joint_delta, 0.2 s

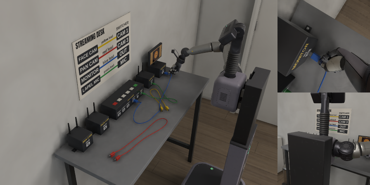R joints 123 64 40 91 123 48 -65, 550 -252 37, 37 81 -45, 1 -49 -87, 0, tips 19 42 101, 17 57 106, 4 34 54, -8 32 49. Torso joints 757. Base. Camera -253 1528 1164, 43 -71 -56, -85 -52 0

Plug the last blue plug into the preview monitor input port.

R487489509481516503489500t501506497i500494498m500500500r500500500 B500500500
